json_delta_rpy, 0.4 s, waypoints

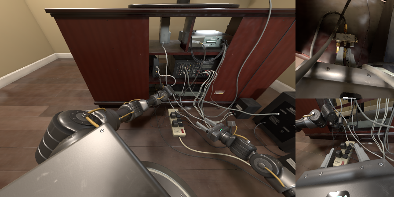R 614 74 97, 32 92 -24, 94 -33 0, 60. L 717 491 20, 37 60 -72, 85 -52 0, 10. Head 45 41. Camera 110 59 617, 53 53 -66, 70 -71 0

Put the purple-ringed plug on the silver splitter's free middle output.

{"right": {"position": {"x": -0.1, "y": 0.1, "z": 0.0}}, "left": {"position": {"x": -7.1, "y": 6.2, "z": 0.2}, "rotation": {"roll": -0.2, "pitch": 0.1, "yaw": -4.0}, "grip": 0.00}, "head": {"pan": 0.1, "tilt": 0.0}}
